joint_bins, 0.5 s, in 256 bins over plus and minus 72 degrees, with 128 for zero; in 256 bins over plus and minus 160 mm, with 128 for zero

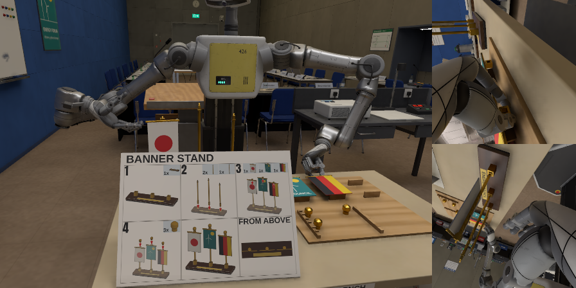R joints -10 53 20 88 -53 100 -76, 407 -427 293, 23 91 33, -10 36 -93, 104, tips 9 -10 133, 25 112 135, 7 113 135, -11 113 131. L joints 56 73 -121 106 -89 -37 94, 469 285 22, 80 0 -60, 0 100 0, 3, tips 16 -36 134, 18 -62 136, 7 -48 78, -11 -44 69. Torso joints 788. Base. Camera 1481 -293 509, -94 15 -31, 15 99 2

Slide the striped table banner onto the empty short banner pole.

128 128 128 128 128 128 128 255 128 128 128 128 128 128 128 128 128 128 128 128 130 132 129 133 129 131 126 0 129 124 125 129 133 125 128 128 125 128 128 124 128 128 128 128
